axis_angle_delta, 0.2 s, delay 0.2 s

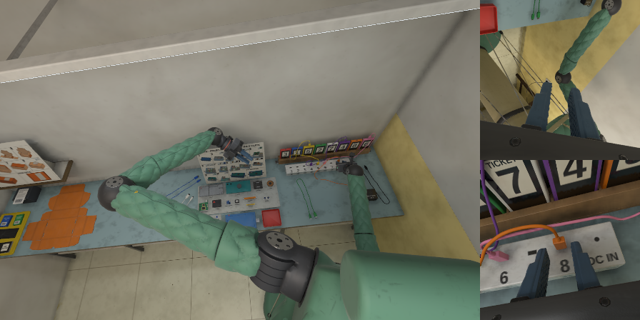R 879 82 76, 62 33 -71, 48 -88 1, 28. L 497 534 442, -3 -85 -53, 42 -49 76, 22. Base. Camera -2 228 1422, 42 30 -85, 42 -90 -11

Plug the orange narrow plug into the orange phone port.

right position: -5.5 -2.9 8.1; rotation: 0.54 0.77 0.34 0.1
left position: -0.1 0.0 0.0
base: 0.0 0.0 0.0
